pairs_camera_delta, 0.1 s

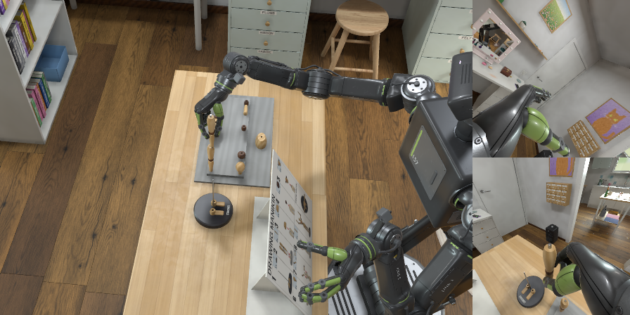R -75 -72 1725, 12 95 31, -96 18 -20, 5, tips 15 33 124, 15 61 125, 7 45 63, -10 43 56, -22 42 51. L 146 237 1229, -100 -5 -2, 2 -73 68, 96, tips 15 12 123, 21 -106 124, 4 -106 125, -13 -107 122, -28 -104 102. Base. Camera 1599, 3 -61 -79

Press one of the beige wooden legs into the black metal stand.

R: position x=+1 y=+38 z=-39 rotation rx=-0.4 ry=-1.0 rz=-1.1 grip=-5 thumb thumb_x=+1 thumb_y=+8 thumb_z=-2 index index_x=+1 index_y=-8 index_z=-2 middle middle_x=+0 middle_y=+0 middle_z=+0 ring ring_x=+0 ring_y=+0 ring_z=+0 little little_x=+0 little_y=+0 little_z=+0 | L: position x=+0 y=+0 z=+0 rotation rx=+0.0 ry=+0.0 rz=+0.0 | base forward=+0 left=+0 turn_left=+0.0
